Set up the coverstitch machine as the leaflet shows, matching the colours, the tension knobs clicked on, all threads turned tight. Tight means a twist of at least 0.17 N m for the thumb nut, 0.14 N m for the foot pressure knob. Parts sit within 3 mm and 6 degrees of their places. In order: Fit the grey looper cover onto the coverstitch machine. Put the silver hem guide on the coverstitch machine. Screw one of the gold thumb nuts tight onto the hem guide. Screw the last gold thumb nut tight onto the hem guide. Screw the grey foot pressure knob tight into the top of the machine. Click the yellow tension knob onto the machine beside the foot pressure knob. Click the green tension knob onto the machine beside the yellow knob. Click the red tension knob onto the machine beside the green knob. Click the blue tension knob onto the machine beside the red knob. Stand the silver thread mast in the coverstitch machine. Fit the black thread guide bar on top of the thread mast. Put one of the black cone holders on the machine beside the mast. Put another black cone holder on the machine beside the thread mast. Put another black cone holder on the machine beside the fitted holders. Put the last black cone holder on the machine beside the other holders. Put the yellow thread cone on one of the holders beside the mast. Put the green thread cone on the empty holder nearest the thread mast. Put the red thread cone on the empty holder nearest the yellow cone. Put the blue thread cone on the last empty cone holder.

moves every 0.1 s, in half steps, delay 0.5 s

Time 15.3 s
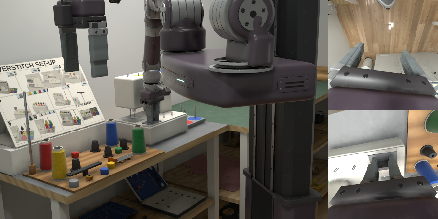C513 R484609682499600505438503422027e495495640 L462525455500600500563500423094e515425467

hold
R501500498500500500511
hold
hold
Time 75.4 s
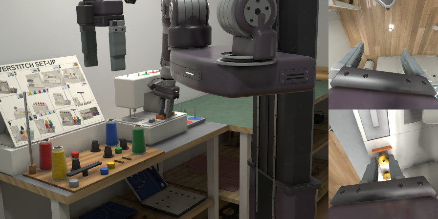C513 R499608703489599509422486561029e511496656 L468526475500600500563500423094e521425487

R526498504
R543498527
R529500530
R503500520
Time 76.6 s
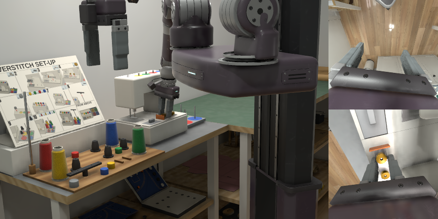C513 R495608700489599509422486561029e508494654 L469525475500600500563500422094e521425487

R475496493
R464496467
R475498465
R493498480
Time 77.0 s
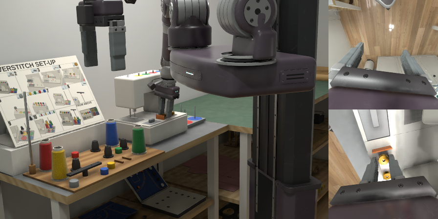C513 R499608703488599509422485561028e512496656 L468525475500600500563500423094e521425487

R504498491
hold
hold
hold
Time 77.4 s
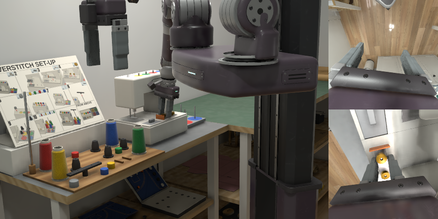C513 R495608700489599509422486561029e508494655 L469525475500600500563500422094e521425487

R504498495
R508498497
R525498512
R540498528
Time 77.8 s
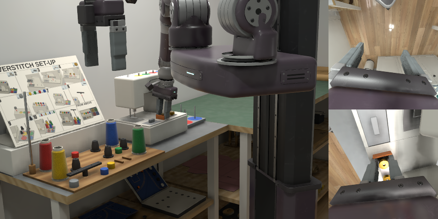C513 R495608698489599509422486561028e508494654 L469525475500600500563500423094e521425487

R527500530
R500500517
R473496492
R464496465
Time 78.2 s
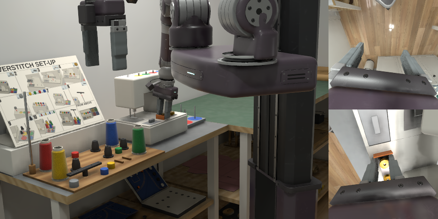C513 R495608699488599509422485561029e510494655 L469525475500600500563500423094e521425487

R480498462
R502498479
R528498506
R542498529
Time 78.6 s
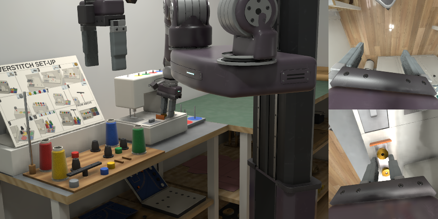C513 R498608704488599509422485561028e510496656 L469525475500600500563500423094e521425487

R529498530
R499498519
R474496490
R464498465
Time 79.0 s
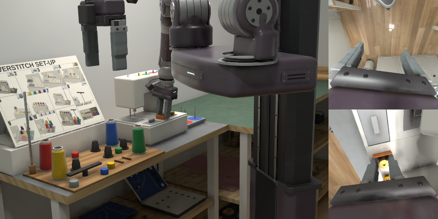C513 R495608699489599509422485561029e509494655 L468526475500600500563500423094e521425487

R479498464
R502498479
R529498507
R542498529
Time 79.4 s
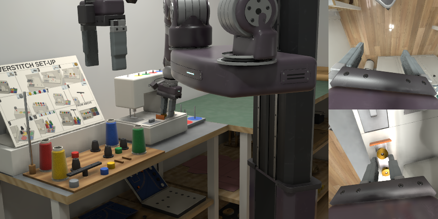C513 R498608704488599509422485561028e510496656 L469525475500600500563500423094e521425487

R527500530
R500498517
R474496490
R464498465
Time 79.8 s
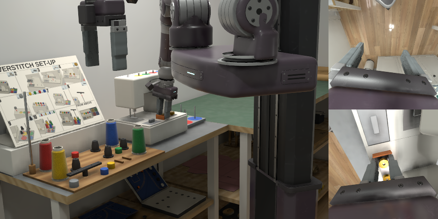C513 R496608699489599509422485561030e510494655 L468526475500600500563500423094e521425487

R478498462
R502498479
R529498507
R542498529
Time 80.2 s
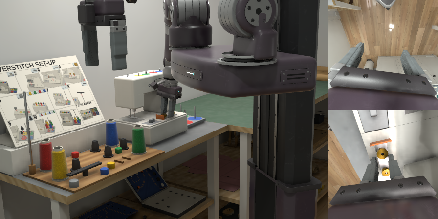C513 R498608704488599509422485561028e510496656 L469525475500600500563500423094e521425487

R526500532
R500500517
R474496490
R464496465
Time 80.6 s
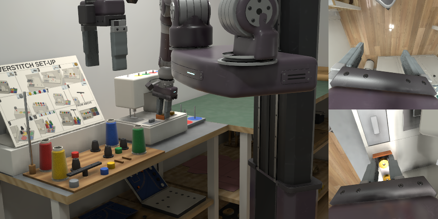C513 R495608698489599509422485561029e509494655 L468526475500600500563500423094e521425487

R479498464
R502498479
R529498507
R542498529
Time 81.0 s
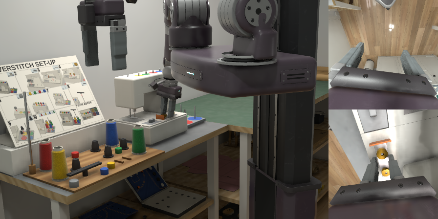C513 R498608704488599509422485561028e510496656 L469525475500600500563500423094e521425487

R527498530
R500498517
R474496490e479504492
R464498465
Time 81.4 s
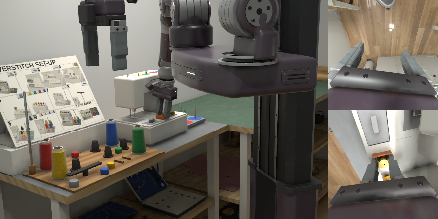C513 R495608699489599509422485561029e509494655 L468526475500600500563500423094e521425487

R478498462
R502498479
R529500507
R542498531
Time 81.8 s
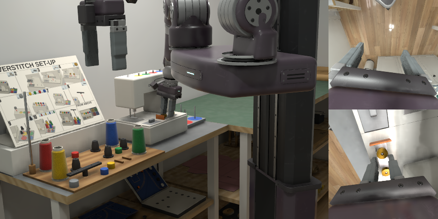C513 R497608703488599509422485561029e510496656 L469525475500600500563500423094e521425487

R526498532
R501498520
R476498491
R466496466
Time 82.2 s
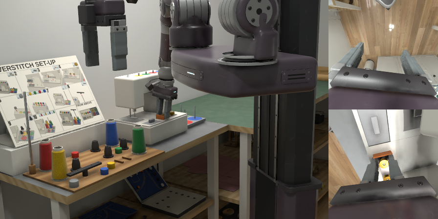C513 R496608699488599509422485561029e510494654 L468526475500600500563500423094e521425487

R477498459
R489498462
R505496491498500499503
R513498511497496497500
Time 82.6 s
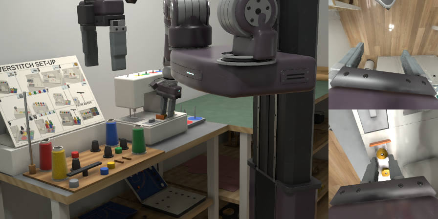C513 R498608704488599509422485561029e510496655 L469525475500600500563500423094e521425487

R511500517500474496500
R503500510500450494500
R497498503503436493500
R496498499504438495486
